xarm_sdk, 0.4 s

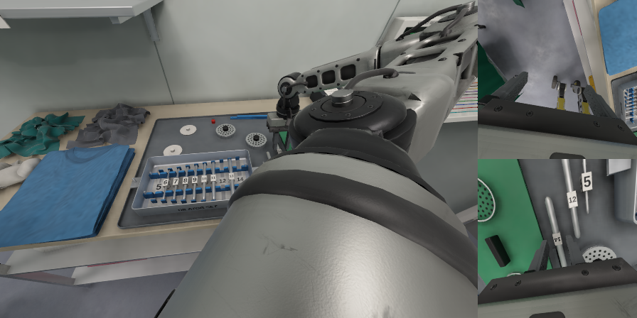R 170 -528 46, -8 11 -99, 81 59 0, 34. L 492 254 256, 0 0 -100, 0 -100 0, 110. Base. Head -60 48. Camera 80 -68 466, 33 -58 -74, -87 -50 0
right.set_servo_cartesian([169.7, -528.3, 46.3, -179.9, -7.9, 126.0])
right.set_gripper_position(261)
left.set_servo_cartesian([492.0, 254.2, 256.3, 179.9, 0.0, 0.1])
left.set_gripper_position(850)
base.move(0.0, 0.0, 0.0)
head.move(-60.0, 47.9)

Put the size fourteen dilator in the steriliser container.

right.set_servo_cartesian([169.3, -528.7, 23.8, -180.0, -7.8, 126.0])
left.set_servo_cartesian([491.8, 254.3, 256.0, 180.0, 0.0, 0.1])
base.move(0.0, 0.1, 0.0)
